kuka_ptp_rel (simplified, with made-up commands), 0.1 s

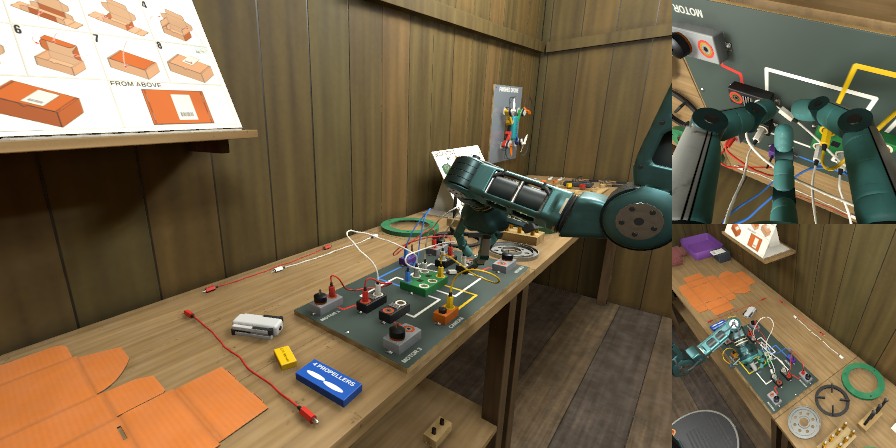R joints -5 5 101 -57 -108 -72, 430 -106 90, 25 -32 -92, 42 89 -19, 17, tips 0 -17 153, 15 8 152, -14 8 152. Torso joints 733. Base. Camera 83 690 396, 69 -68 -27, -71 -71 -3

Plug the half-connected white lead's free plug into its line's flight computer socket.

PTP_REL {A1 0.13, A2 4.24, A3 -6.29, A4 -0.10, A5 -0.81, A6 -1.49}
